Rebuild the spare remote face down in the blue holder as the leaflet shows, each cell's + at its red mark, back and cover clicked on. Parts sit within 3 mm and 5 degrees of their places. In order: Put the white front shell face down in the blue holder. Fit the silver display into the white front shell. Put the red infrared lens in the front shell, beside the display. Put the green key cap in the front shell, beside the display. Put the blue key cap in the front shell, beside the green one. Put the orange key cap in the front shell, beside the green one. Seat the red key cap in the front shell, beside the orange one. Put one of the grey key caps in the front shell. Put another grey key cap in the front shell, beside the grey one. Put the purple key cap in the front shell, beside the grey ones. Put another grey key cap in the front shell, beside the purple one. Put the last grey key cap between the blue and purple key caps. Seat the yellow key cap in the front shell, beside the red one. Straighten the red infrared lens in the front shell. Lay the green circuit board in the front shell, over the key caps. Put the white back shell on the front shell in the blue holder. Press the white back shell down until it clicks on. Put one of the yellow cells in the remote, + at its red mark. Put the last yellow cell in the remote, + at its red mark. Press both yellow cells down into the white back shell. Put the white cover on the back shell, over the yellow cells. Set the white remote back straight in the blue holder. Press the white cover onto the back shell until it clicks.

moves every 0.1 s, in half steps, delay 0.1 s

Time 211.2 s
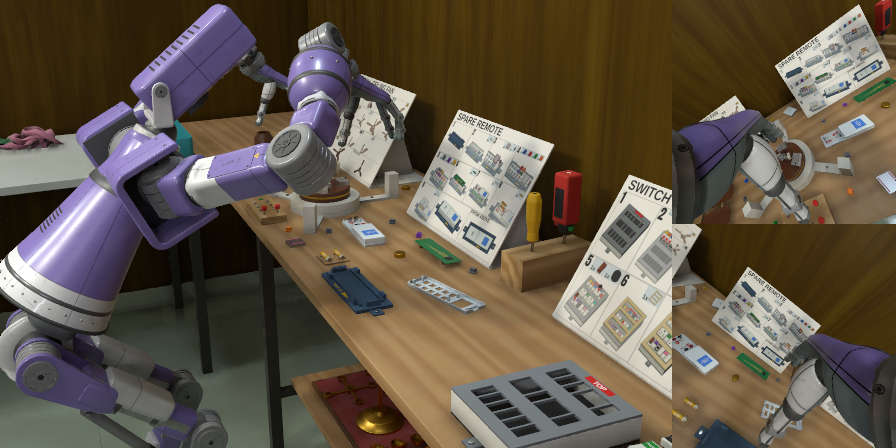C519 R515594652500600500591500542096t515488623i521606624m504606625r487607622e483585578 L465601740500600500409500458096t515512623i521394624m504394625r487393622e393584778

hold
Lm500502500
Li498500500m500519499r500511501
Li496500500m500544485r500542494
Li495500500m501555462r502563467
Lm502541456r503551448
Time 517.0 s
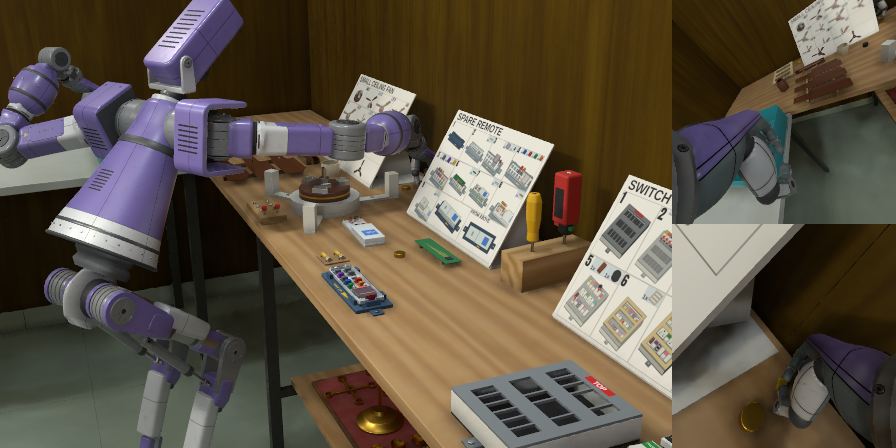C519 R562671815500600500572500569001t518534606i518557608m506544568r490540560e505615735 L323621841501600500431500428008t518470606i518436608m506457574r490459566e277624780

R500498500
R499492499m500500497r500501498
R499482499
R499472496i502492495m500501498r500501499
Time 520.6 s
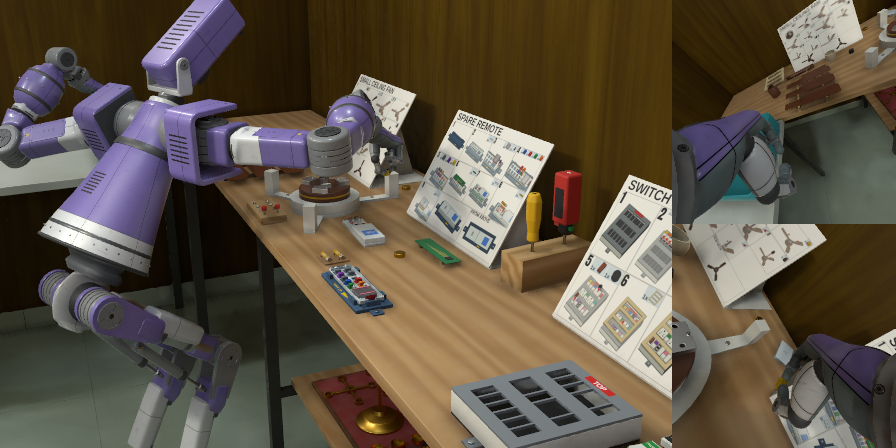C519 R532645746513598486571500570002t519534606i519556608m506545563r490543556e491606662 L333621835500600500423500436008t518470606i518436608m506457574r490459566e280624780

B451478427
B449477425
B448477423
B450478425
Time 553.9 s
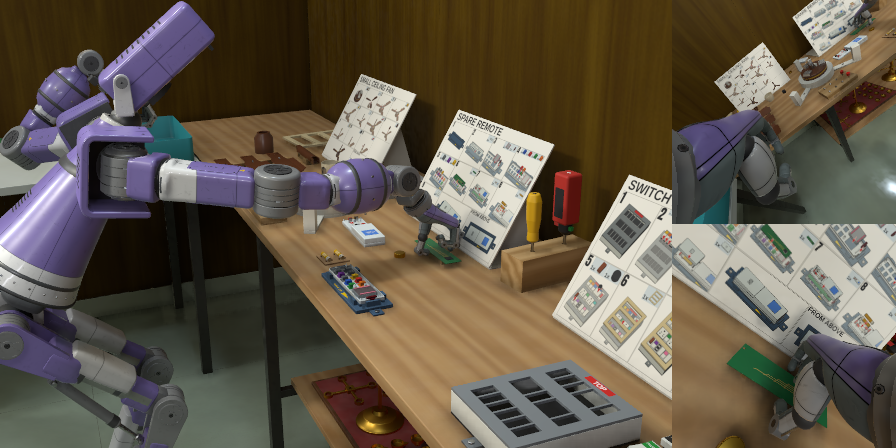C519 R556671681500600499594500535030t515516607i516578607m507544574r490541566e468616636 L360621804500600500404500473008t518470606i518436608m506457574r490459566e290624774

R499500501t501502500i501497500
R497498503t501505499i501495500
hold
Rt500505500i500495500
Ri500495500
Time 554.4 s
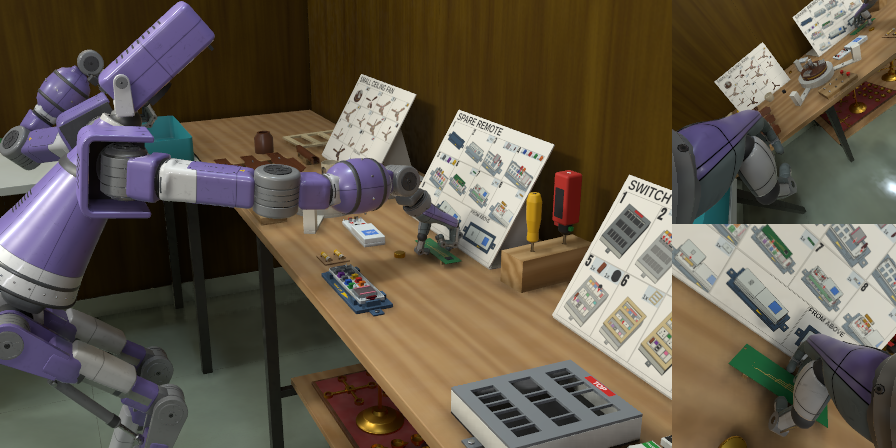C519 R555671681500600499594500535023t516520606i517573608m507544574r490541566e468616636 L360621804500600500404500473008t518470606i518436608m506457574r490459566e290624774

Rt500499500i500499500
Rt501502499i501496498m500500498r500500498
Rm500500497r500500497
Rm500500497
Rt500504499i500496500m500500497r500500497
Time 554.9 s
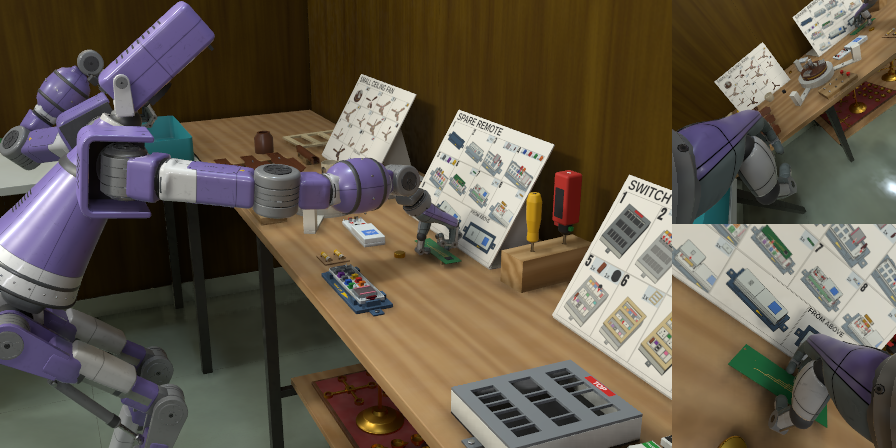C519 R555671681500600499594500535022t517521606i517571607m507544571r490541563e468616636 L360621804500600500404500473008t518470606i518436608m506457574r490459566e290624774

Rm500500497
Rr500501498
hold
hold
hold
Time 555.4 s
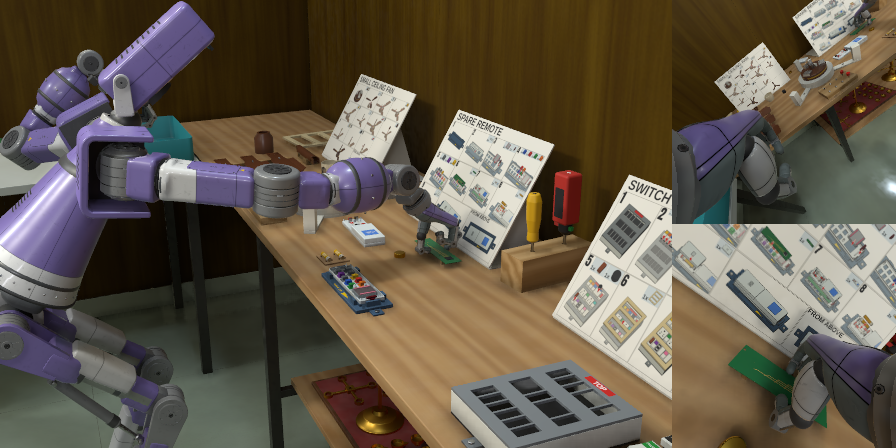C519 R555670681501600499594500535021t517522606i517571607m507544568r490542561e468616636 L360621804500600500404500473008t518470606i518436608m506457574r490459566e290624774

R500500500
R499492499
R499480499
R497462497
R495448494e500470482
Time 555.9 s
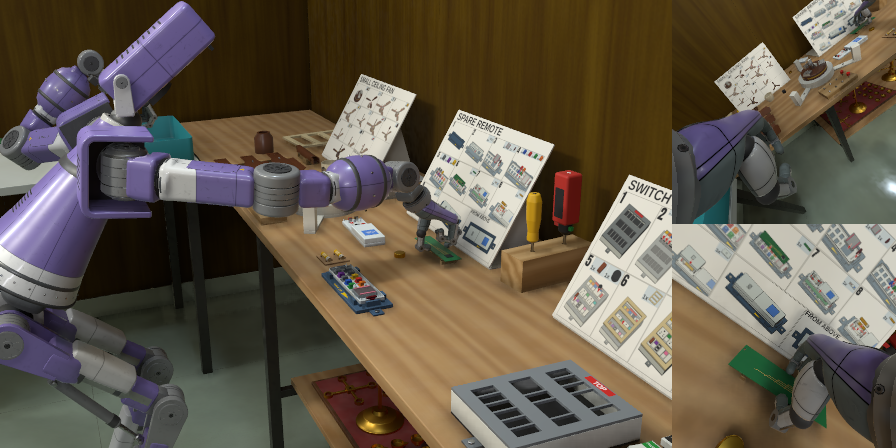C519 R555667681500600499594500535021t517522606i517571608m507544568r490542561e468614635 L360621804500600500404500473008t518470606i518436608m506457574r490459566e290624774

R487436488e495462467
R479430479
R467434468
R455446455499500501500
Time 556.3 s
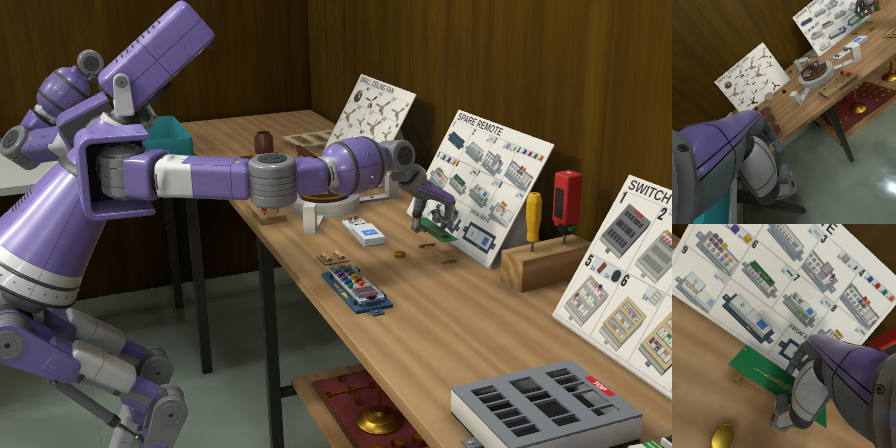C519 R551653677501600499594500535021t517522606i517571608m507544568r490542561e466607626 L360621804500600500404500473008t518470606i518436608m506457574r490459566e290624774

R443462444
R433478436497500500500
R428490430
R422496427e448494407
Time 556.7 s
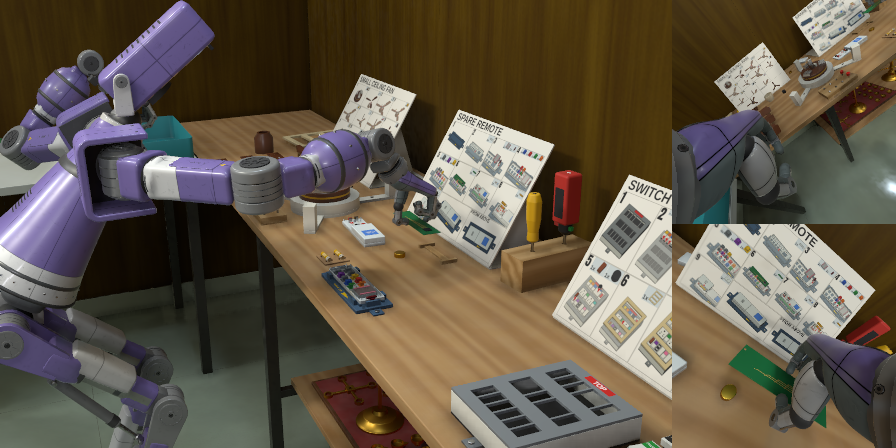C519 R538647664502600498594499534021t517522606i517571608m507544568r490542561e458606606 L360621804500600500404500473008t518470606i518436608m506457574r490459566e290624774

R421500426497498503500
R422504427
R426510429497500500500
R429524432
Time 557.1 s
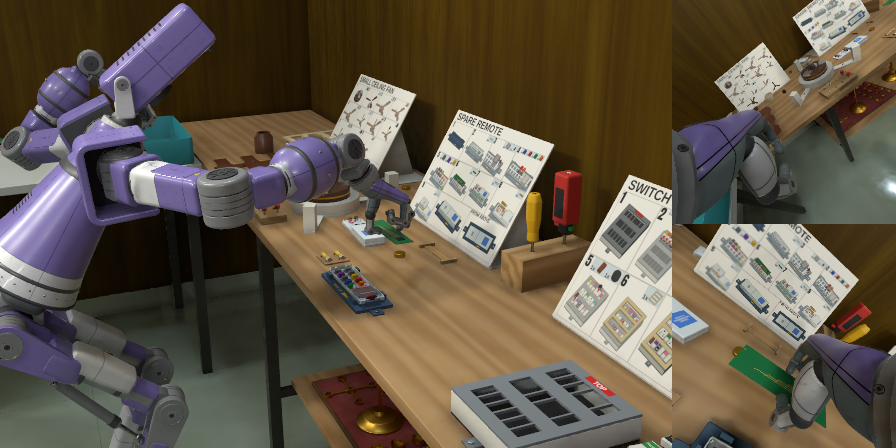C519 R522648649502600496594499535021t517522606i517571608m507544568r490542561e445606589 L360621804500600500404500473008t518470606i518436608m506457574r490459566e290624775

R437536441499500501500
R444548445
R455552455
R464548465
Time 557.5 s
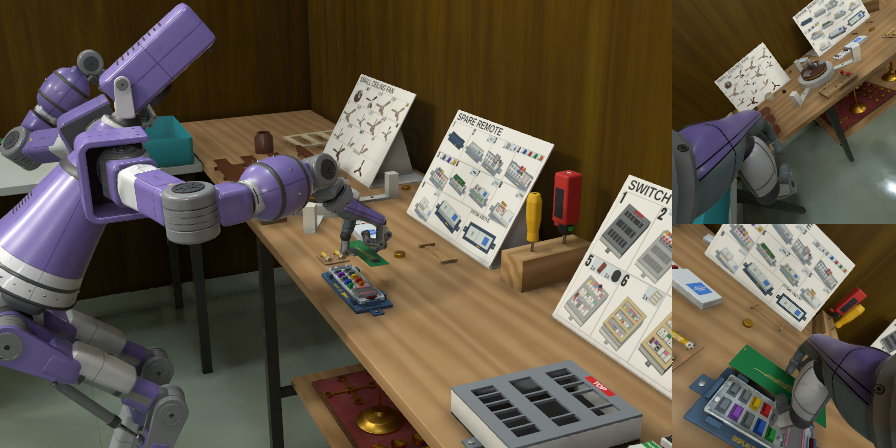C519 R510657638502600495594499535021t517522606i517571608m507544568r490542561e432608579 L360621804500600500404500473008t518470606i518436608m506457574r490459566e290624775

R474538477
R485526486
R493512493
hold
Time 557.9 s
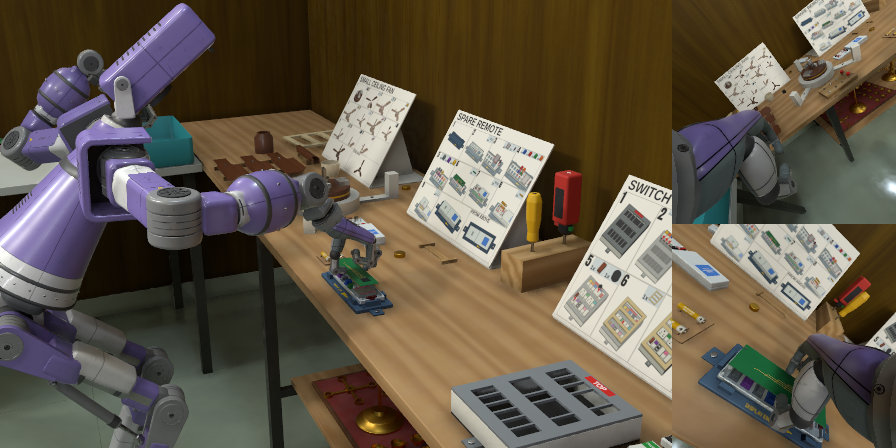C519 R506663634502600495594500535021t517522606i517571608m507544568r490542561e427609577 L360621804500600500404500473008t518470606i518436608m506457574r490459566e290624775

hold
hold
R500504503499500499500
R500508506497500497500
R500512506497500497500
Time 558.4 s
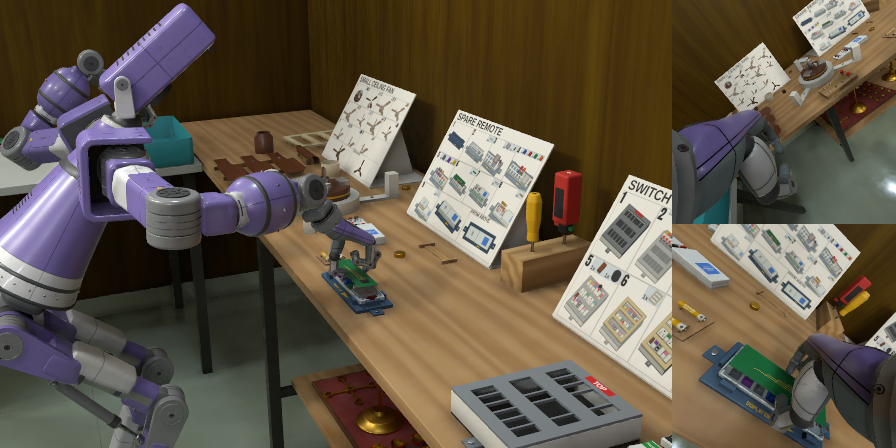C519 R506664635503600494594499535021t517522606i517571608m507544568r490542561e428609577 L360621804500600500404500473008t518470606i518436608m506457574r490459566e290624775

R501510501
R500506500
R499504499
R497504497
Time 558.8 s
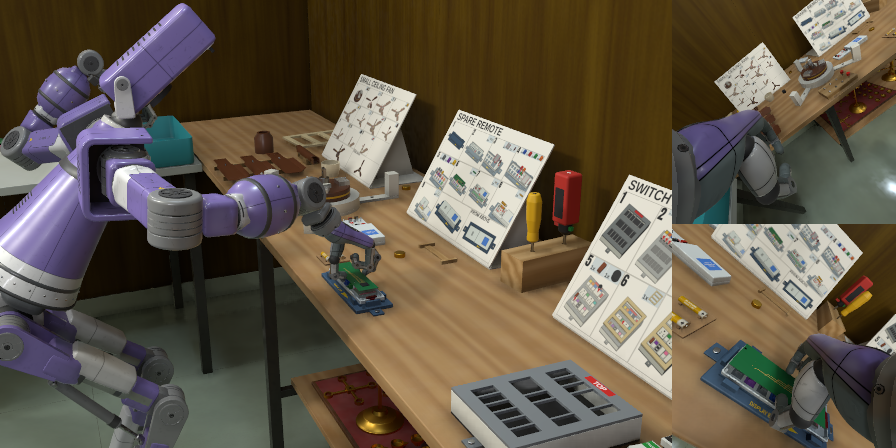C519 R506665635504600494594499535021t517522606i517571608m507544568r490542561e428609577 L360621804500600500404500473008t518470606i518436608m506457574r490459566e290624775

hold
hold
R501502501
R501504501503500500500
R501504501504500502500
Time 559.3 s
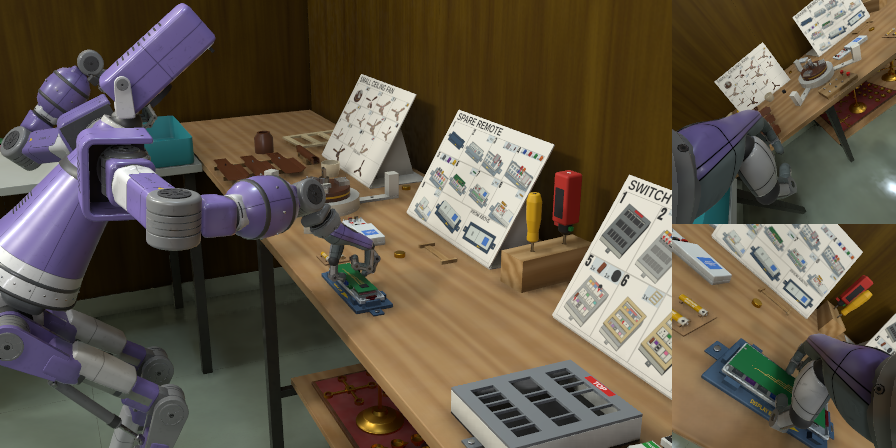C519 R506666635504600494594499535021t517522606i517571608m507544568r490542561e428609577 L360621804500600500404500473008t518470606i518436608m506457574r490459566e290624775

R499502499504500502500
R499502499504500502500
hold
R500502500503500500500
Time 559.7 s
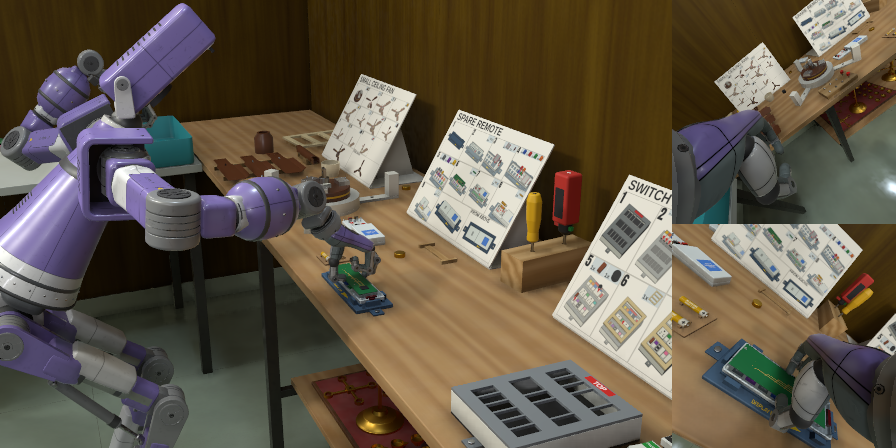C519 R506666635502600497594499535021t517522606i517571608m507544568r490542561e427609577 L360621804500600500404500473008t518470606i518436608m506457574r490459566e290624775

hold
R500502500501500501500
hold
hold
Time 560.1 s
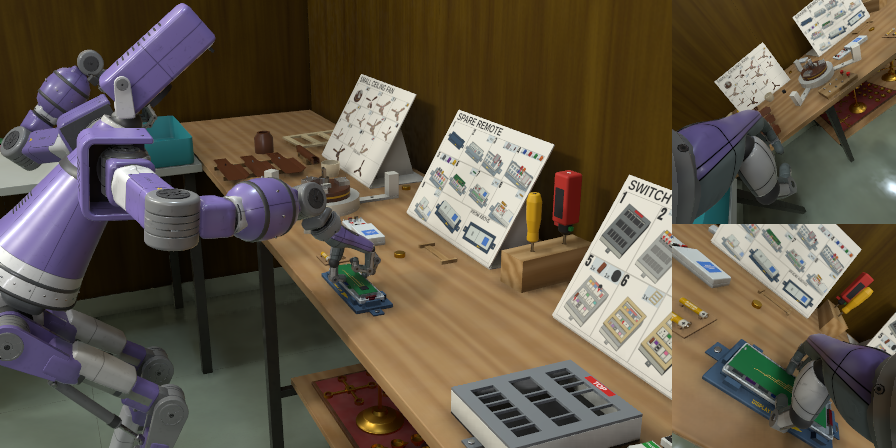C519 R506666635502600498594499535021t517522606i517571608m507544568r490542561e427609577 L360621804500600500404500473008t518470606i518436608m506457574r490459566e290624775

Rt499502500
Rt500501500i500499500
Rt500499500i500501500
Rt500498500
Rt500497500i500502500
Rt498497500i499503500
Rt499495501i499507500m500500501r500500501
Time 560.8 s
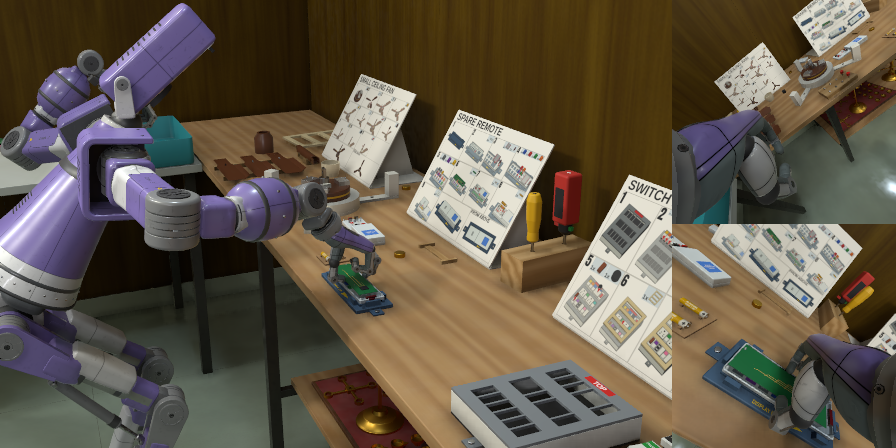C519 R506667635502600498594499535024t516519606i517573608m507544568r490542561e427609577 L360621804500600500404500473008t518470606i518436608m506457574r490459566e290624775

Rt500497501m500500503r500499503
Ri500504500m500500504r500499504
Ri500501500m500500504
Rt500499500r500500502
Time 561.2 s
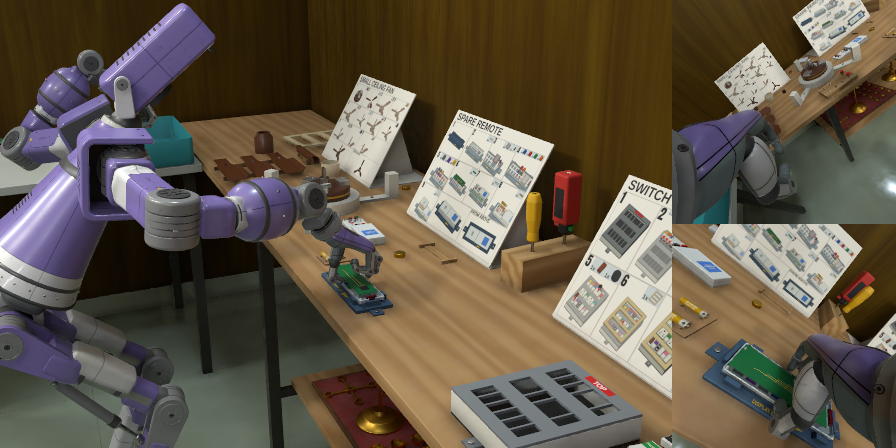C519 R506667635502600498594499535030t516516607i516579608m507544573r490541565e427609577 L360621804500600500404500473008t518470606i518436608m506457574r490459566e290624775

Ri500499500m500500502
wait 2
R500492500
R500480500
R500456500
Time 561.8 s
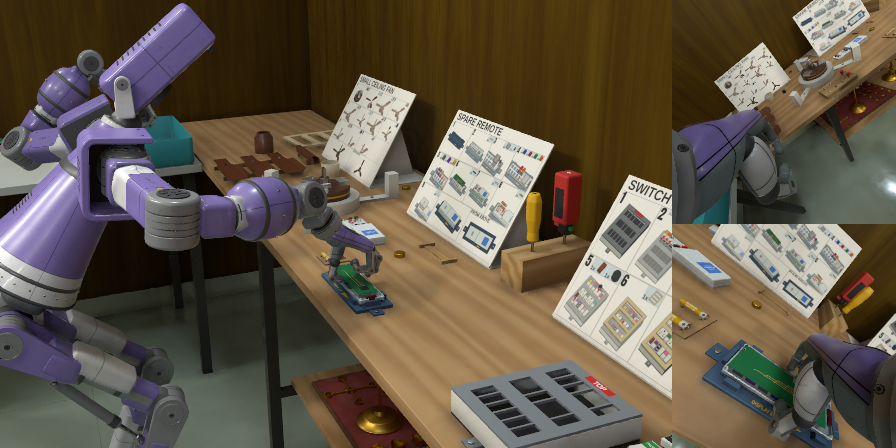C519 R506665635502600498594499535031t516515607i516578608m507544574r490541565e427609577 L360621804500600500404500473008t518470606i518436608m506457574r490459566e290624775

R500436500
R501428501
R500436500
R500460500
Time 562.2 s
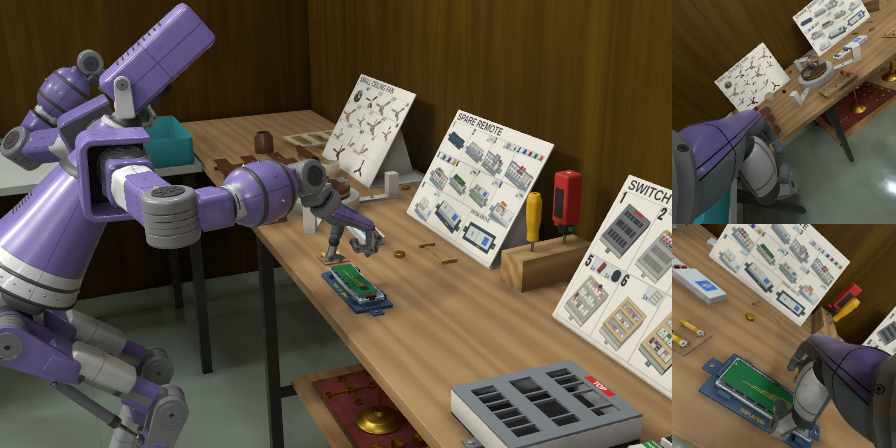C519 R506651635502600498594499535031t516515607i516578608m507544574r490541565e427608577 L360621804500600500404500473008t518470606i518436608m506457574r490459566e290624775

R500486500
hold
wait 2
Rt501499503i500503505m499500504
Rt502492512i501512514m498505523
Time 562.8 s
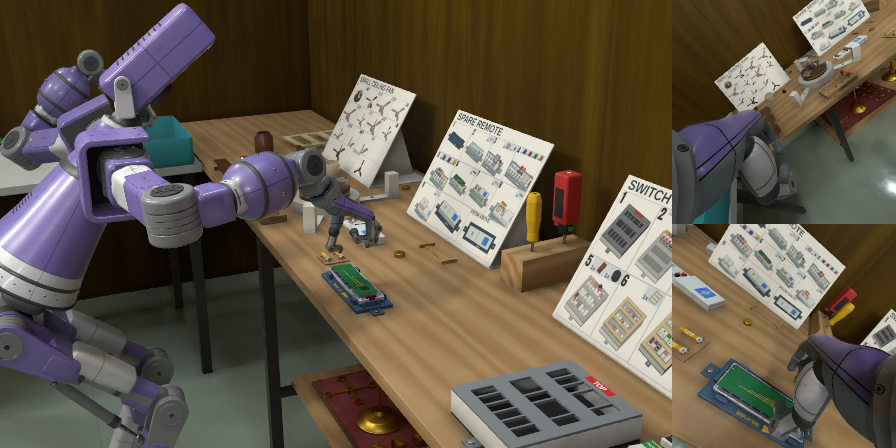C519 R506650635502600498594499535031t516515607i516578608m507544574r490541565e427608577 L360621804500600500404500473008t518470606i518436608m506457574r490459566e290624775

Rt501483516i502522516m498528544
Rt500476512i504522510m501554544
Rt498481504i506512503m503552527
Rt499491500i504502501m501536507
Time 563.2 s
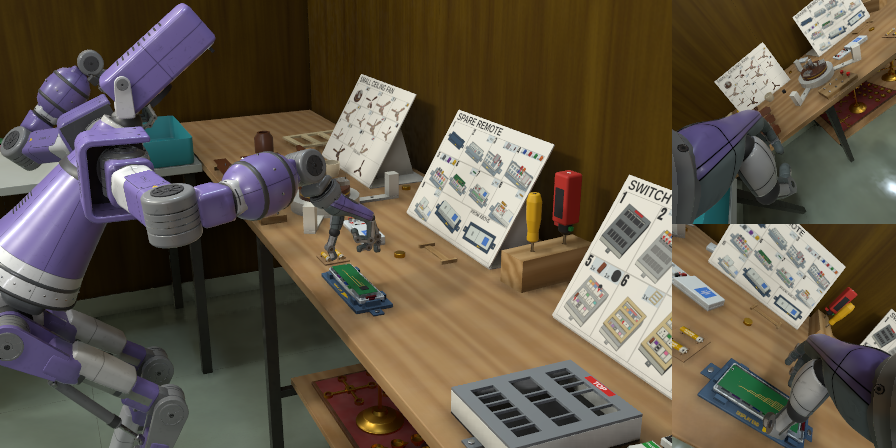C519 R506650635502600498594499535083t517494624i519604624m506581624r490541565e427608577 L360621804500600500404500473008t518470606i518436608m506457574r490459566e290624775

Rt499496499i503501500m500516500
hold
hold
R502500517t500502501i501498501m500498500
